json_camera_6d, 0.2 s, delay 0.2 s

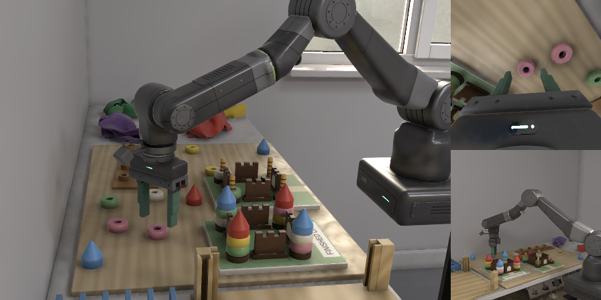R -133 129 1082, -4 95 31, -82 -21 53, 62. Base. Camera 1339, 4 -95 -31
{"arm": {"position": [-0.133, 0.129, 1.082], "rotation": [-0.569, 0.234, -0.789, -0.822, -0.209, 0.530], "gripper": 0.062}, "base": [0.000, 0.000, 0.000]}

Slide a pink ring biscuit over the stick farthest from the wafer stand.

{"arm": {"position": [-0.134, 0.130, 1.083], "rotation": [-0.568, 0.229, -0.791, -0.822, -0.209, 0.530], "gripper": 0.062}, "base": [0.000, 0.000, 0.000]}
